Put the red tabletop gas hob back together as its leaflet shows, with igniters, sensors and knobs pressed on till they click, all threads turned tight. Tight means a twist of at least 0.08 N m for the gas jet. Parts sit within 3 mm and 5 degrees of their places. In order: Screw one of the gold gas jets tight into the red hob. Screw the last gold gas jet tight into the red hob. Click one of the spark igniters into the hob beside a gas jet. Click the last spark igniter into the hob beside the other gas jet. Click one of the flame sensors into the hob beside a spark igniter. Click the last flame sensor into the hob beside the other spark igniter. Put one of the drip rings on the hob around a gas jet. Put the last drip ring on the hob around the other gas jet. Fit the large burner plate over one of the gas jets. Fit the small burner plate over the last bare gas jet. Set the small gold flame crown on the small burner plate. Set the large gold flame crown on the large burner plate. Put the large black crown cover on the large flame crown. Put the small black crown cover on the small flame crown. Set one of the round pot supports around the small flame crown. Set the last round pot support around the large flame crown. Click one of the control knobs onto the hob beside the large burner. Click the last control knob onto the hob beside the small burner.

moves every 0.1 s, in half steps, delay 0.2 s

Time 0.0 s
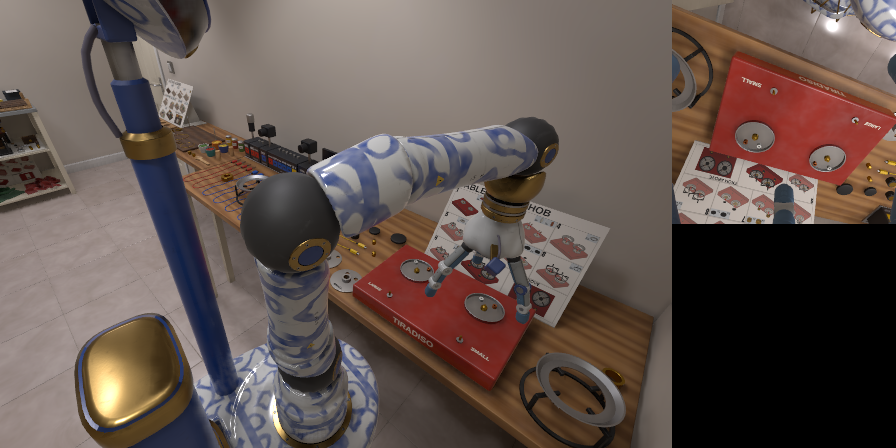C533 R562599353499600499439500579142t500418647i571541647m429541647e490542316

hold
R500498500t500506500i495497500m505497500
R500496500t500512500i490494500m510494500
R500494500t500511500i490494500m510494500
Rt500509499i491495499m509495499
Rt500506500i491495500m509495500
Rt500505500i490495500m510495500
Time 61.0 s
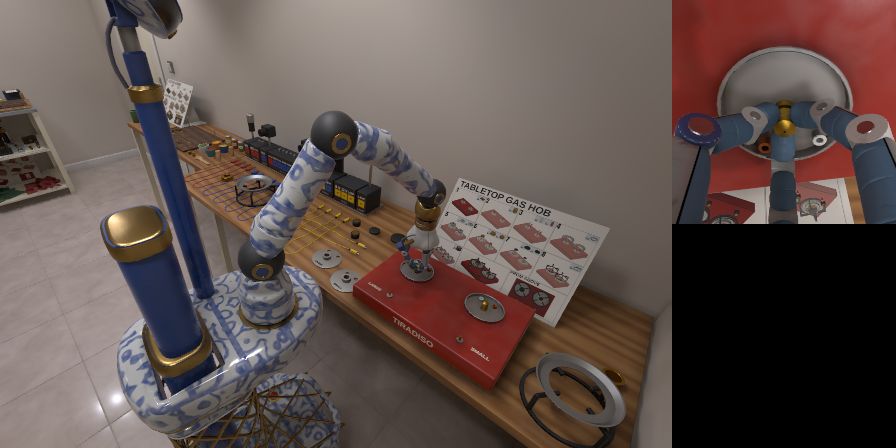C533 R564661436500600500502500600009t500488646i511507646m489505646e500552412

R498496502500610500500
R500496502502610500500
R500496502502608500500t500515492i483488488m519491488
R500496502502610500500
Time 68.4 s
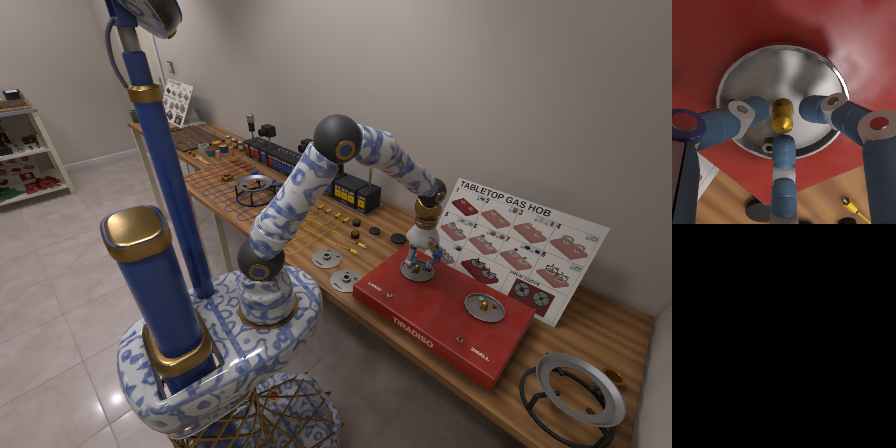C533 R563660436500600500403500523025t500479646i518510647m482510646e502553406

hold
hold
hold
hold
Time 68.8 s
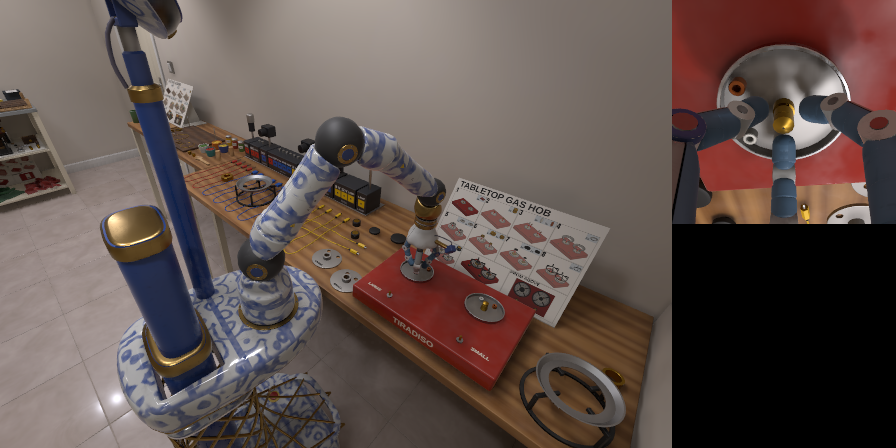C533 R564660436500600500401500483025t500479646i518510647m482510646e503553404

hold
R500502500
hold
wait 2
Rt500505500i495497500m503498501
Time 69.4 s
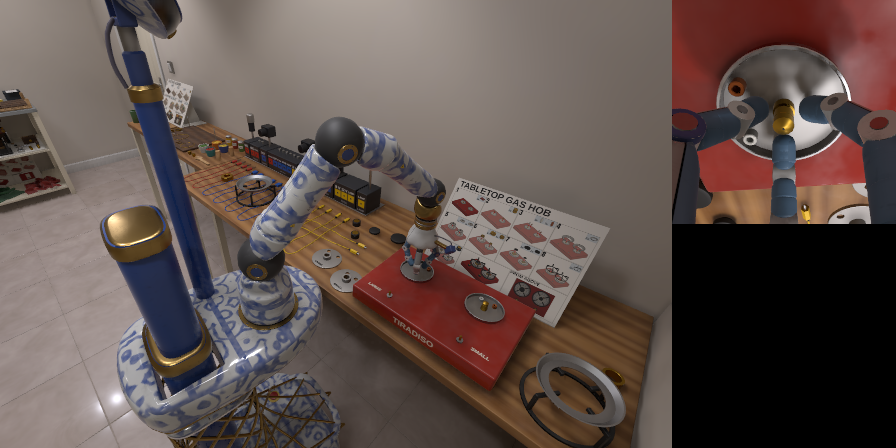C533 R564661436500600500401500484025t500479646i518510647m482510646e503553404

hold
Rt500505500m504498500
Rt500505500i495497500m505497500
Rt500505500i495497500m505497500
Rt500500499i495497500m505497500
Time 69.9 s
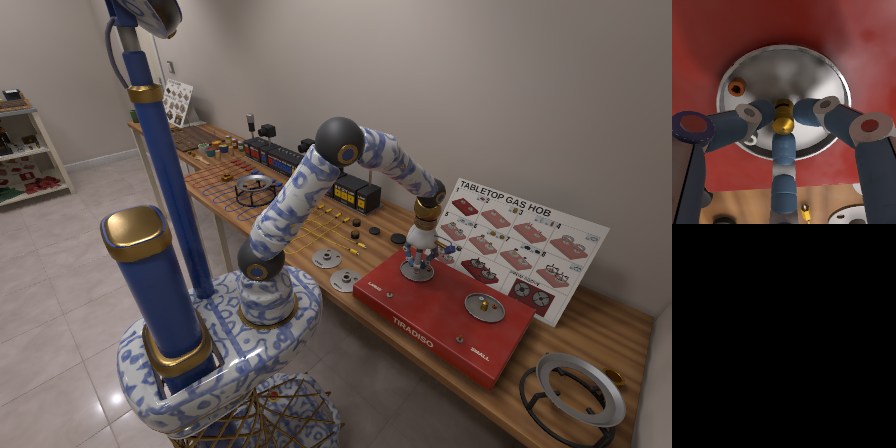C533 R564661436500600500401500484016t500484647i514508647m485508647e503553404

Rt500499499i500500499
Rt500507496i491495494m508495495
Rt500515494i484491490m515492490
hold
R500498500500522500500t500512495
R500498500502564502500i485490491m513491492
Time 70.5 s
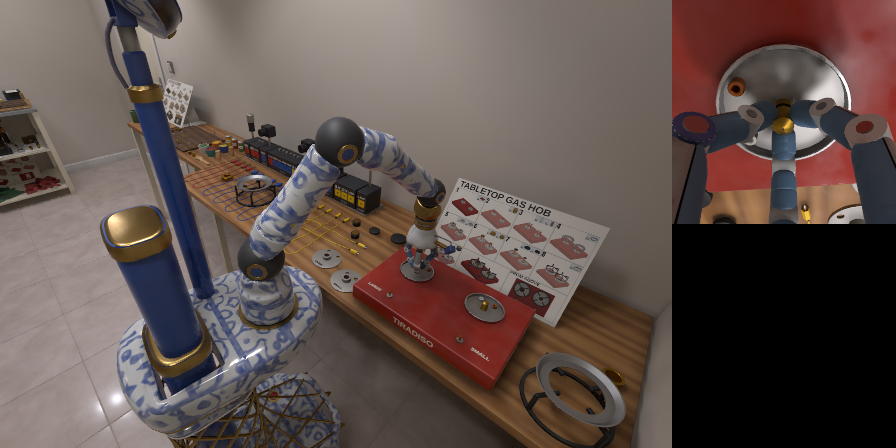C533 R564661436500600500401500484010t500486646i511507647m490506647e503553404

R500498500502594500500
R498498502500604500500t500513493i483490489m515490490
R498498502500606500500t500515492i481489487m517489488
R500498500502606502500t500517491i479488486m518488487
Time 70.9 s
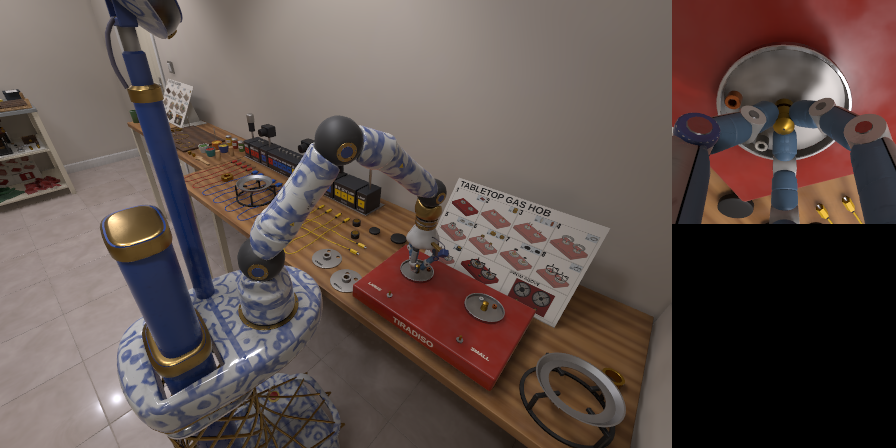C533 R564661436500600500403500523009t500487646i511506647m490506646e502553406

R500498500502606500500
R500498502500606500500
R500498502500606500500
R500498502502606500500
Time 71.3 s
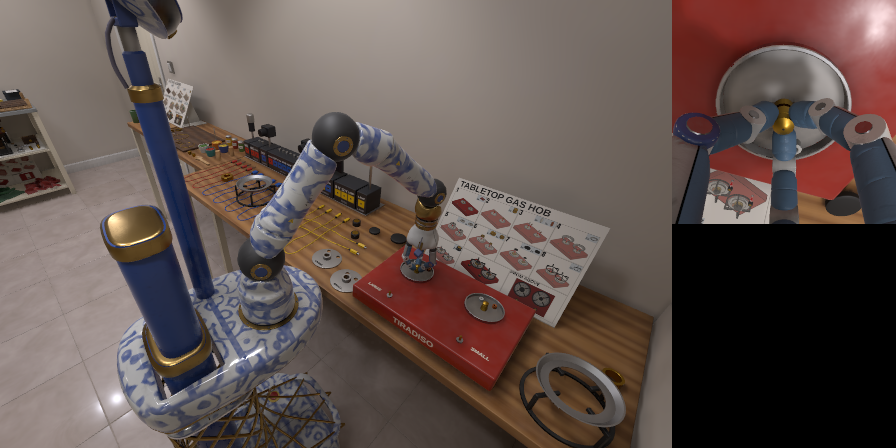C533 R564661436500600500446500584009t500487646i511506646m490506646e501552411

R500498500502606500500
R500498502502606500500
R500498502502606500500
R498498502502606500500
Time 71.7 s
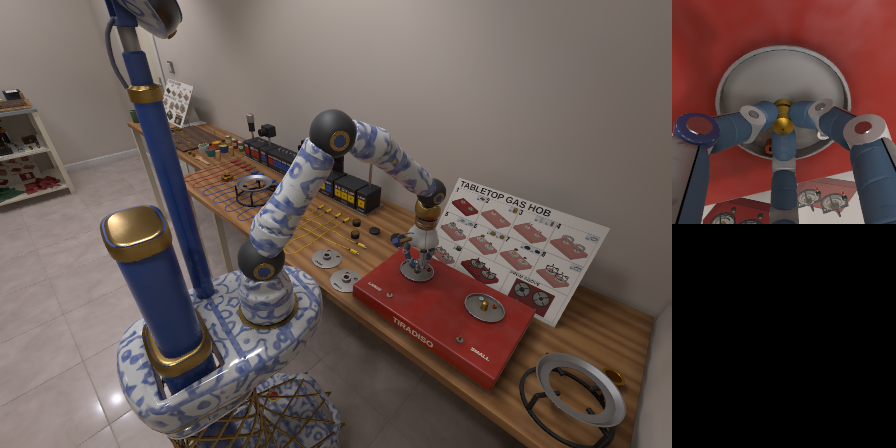C533 R564661436500600500520500598009t500487646i511506646m490506646e499552415

R500498502502606502500
R500498502502604502500i481487487
R500498502502606500500e492502527
R498498502500606500500
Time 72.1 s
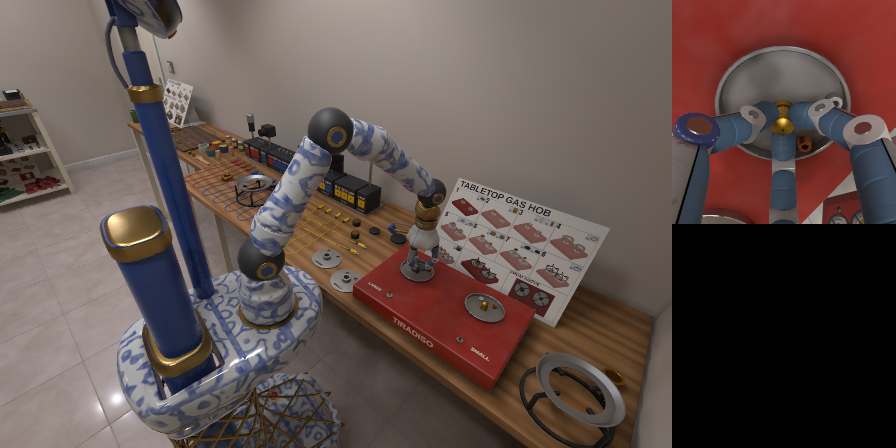C533 R564661436500600500583500556009t500487646i510506646m489506646e498552419

R498498502500606500500
R500498502502606500500
R500498502502606500500
R500498502500606500500
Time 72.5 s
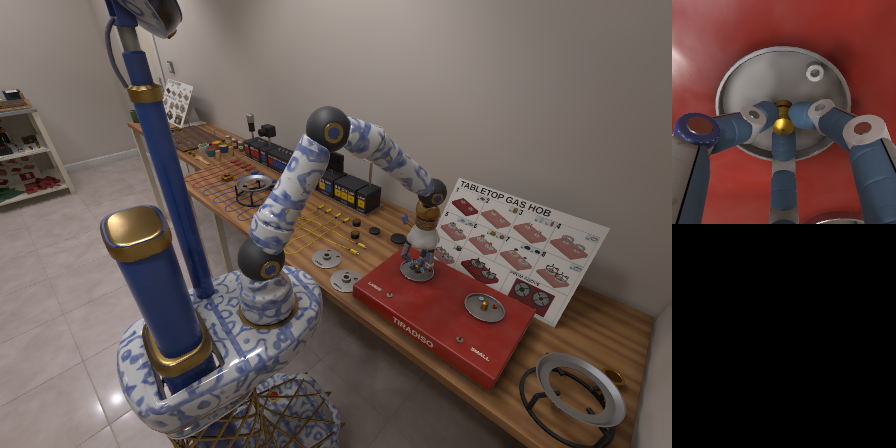C533 R564661436500600500599500483009t500487646i510506646m489506646e497553424

R498498502500606500500
R500498502502606500500
R500498502502604500500
R500498502500604500500
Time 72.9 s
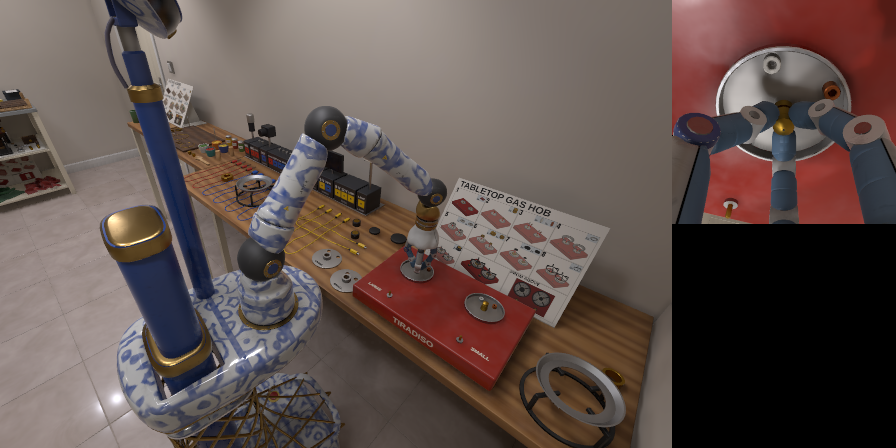C533 R564661436500600500558500419009t500487646i511507647m489506646e496554429

R500498502500606500500
R500498502500606500500
R500500502500606500500
R500500500500606500500m517485487
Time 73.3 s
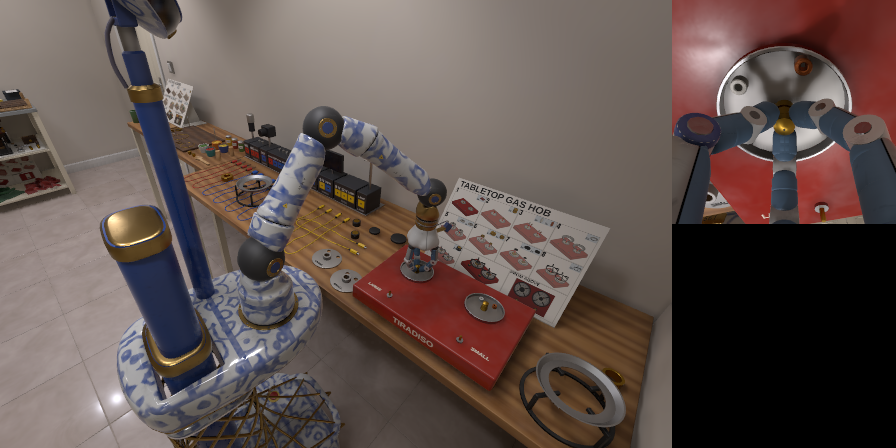C533 R564661436500600500496500400009t500488646i511507647m490507646e494555434

R500498500500582500500
R500498500500542500500i477492486m514482488
Ri475494486m512481488
hold
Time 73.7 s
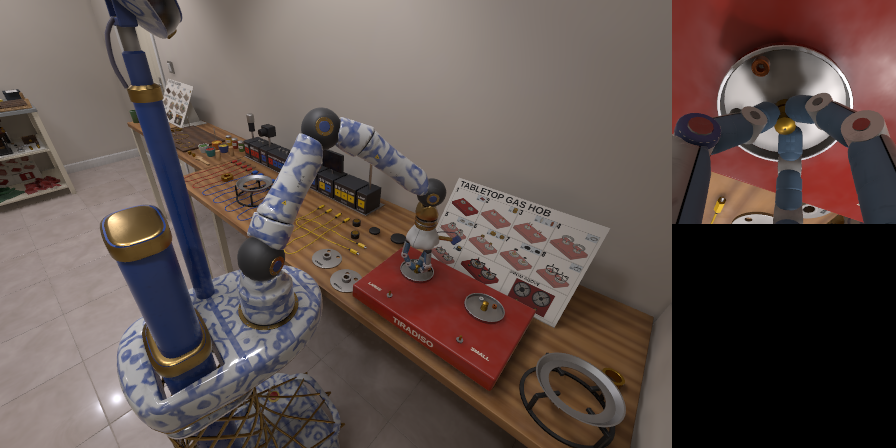C533 R564661436500600500425500434009t500488646i514502647m493510646e493558440

R500498500500500500500t501515492i475495486m511479488
R500498500500514500500
R500498500500538500500t501515492i474496486m511478488
R500500500500554500500
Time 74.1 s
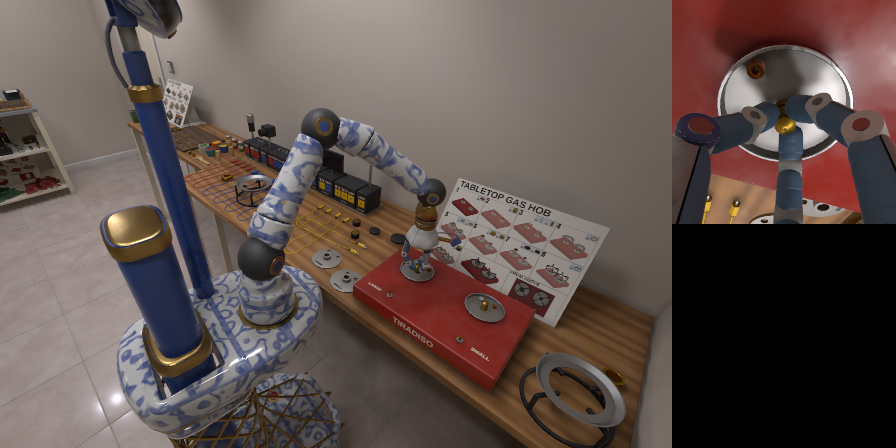C533 R564661436500600500421500438009t500488646i514502647m493510646e493558440

R500498500502560502500t501515491i473498485m510477487
R500498500502548502500t501516491
R500500500500524500500t501516491i473499485m510476487
Rt501516491i473500486
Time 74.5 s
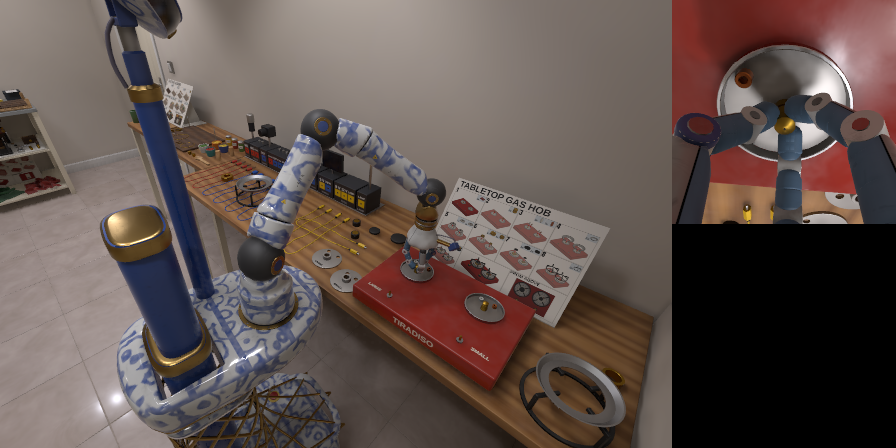C533 R564661436500600500405500468009t500488646i513502647m493509646e492559443

Rt501516491i474501486
Rt502516491i473501486
R498498502t501508496i486499494m507487494
Rt500499500i500499500m501500500
Ri501501500m499500500
Rt500499500i501502500m498500500
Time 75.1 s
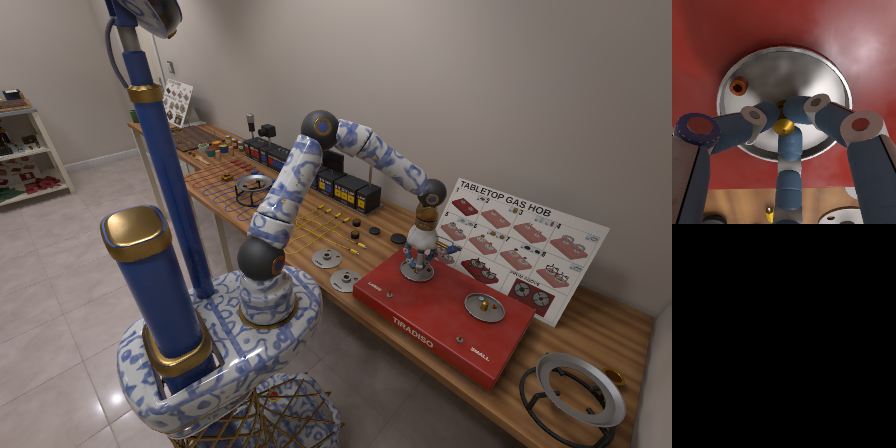C533 R564661436500600500402500478010t500487646i513501646m493510646e492560444

Rt500499500m497500500
Rt500498500i501502500m497501500
Rt500494499i503506499m493501500
Rt500495500i504507499m493500500
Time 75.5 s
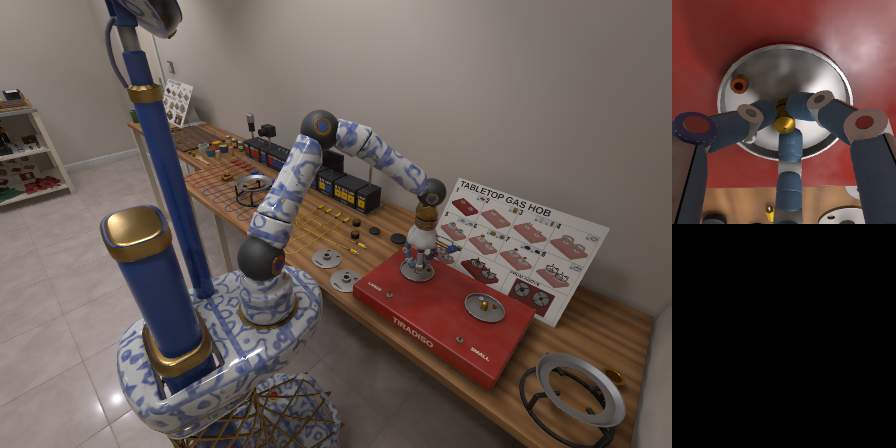C533 R564661436500600500403500478014t500485647i516502647m491511646e492560444

Rt500497500i502507500m494499500
hold
Ri499502500
Ri499500500
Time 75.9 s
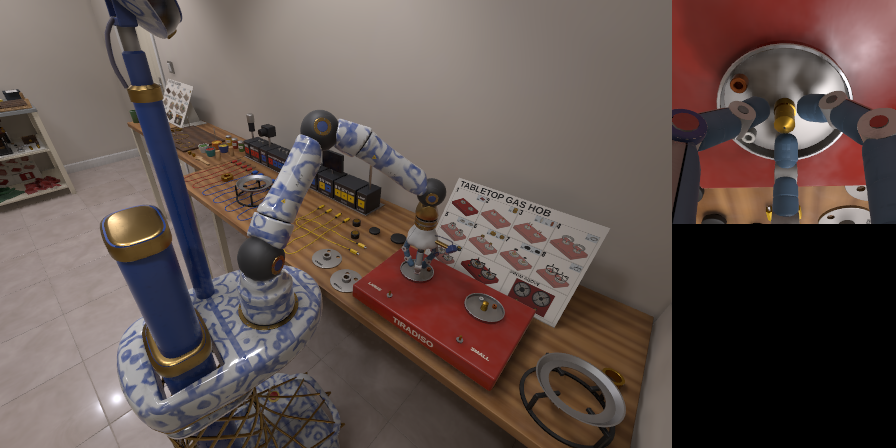C533 R564661436500600500403500478024t500480646i519508646m484511646e492560444

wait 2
R500480498
R496462503e484490498
R480454519500494500500
R459460540500486500500
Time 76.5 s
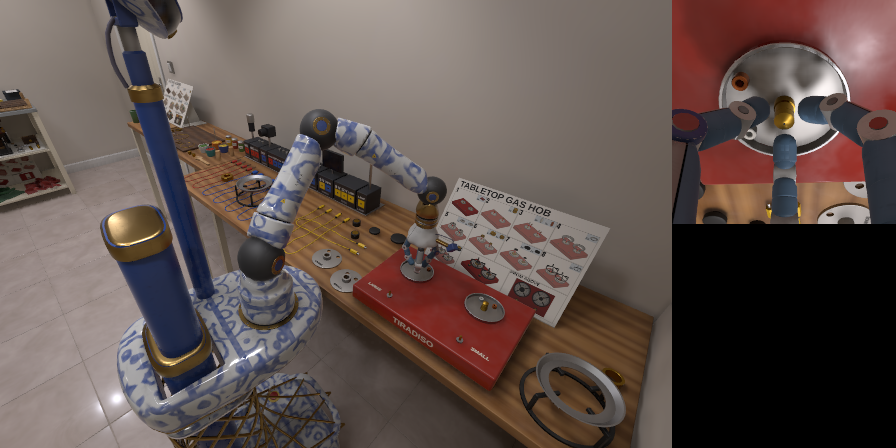C533 R564658436500600500403500478024t500480647i518510646m483511646e491559444

R438470561500466500500
R422482577498446500500
R413492587498434502500
R410496591500430502500
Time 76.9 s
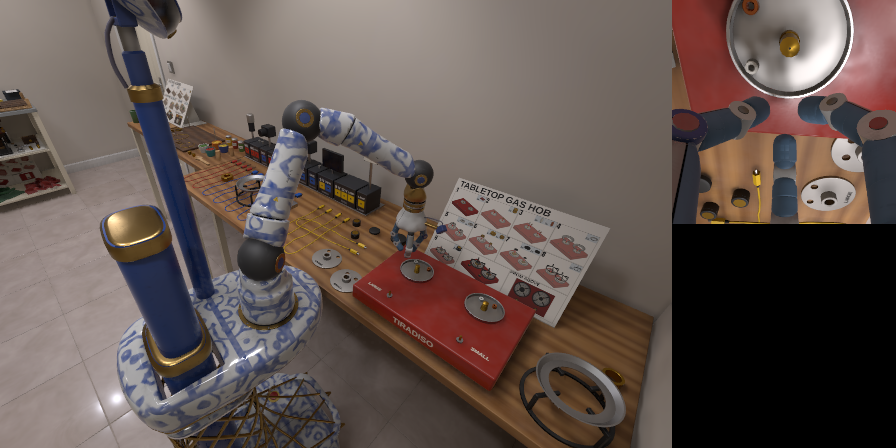C533 R554651446501600500408501461024t500480647i517510646m483511646e482554442

R410496591500428502500
R410498591500430500500
R409500589500430502500
R407500590500430502500
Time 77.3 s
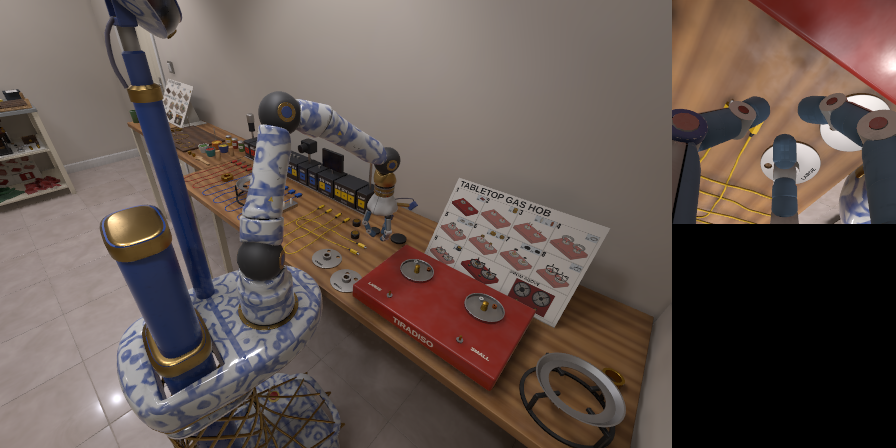C533 R535650465501600500439500421024t500480647i517510646m483511646e469549438

R410498591500430502500
R410498591500430500500
R409500589502430500500
R409500589502430502500
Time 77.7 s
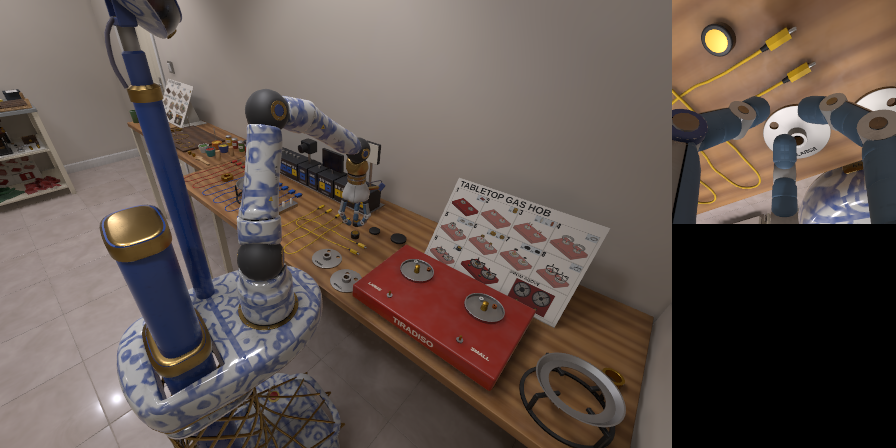C533 R516650484500600499486499401024t500480647i517510646m483511646e463547437

R409500589500432502500
R410500591500432502500
R408500592502430502500
R409498589502430500500
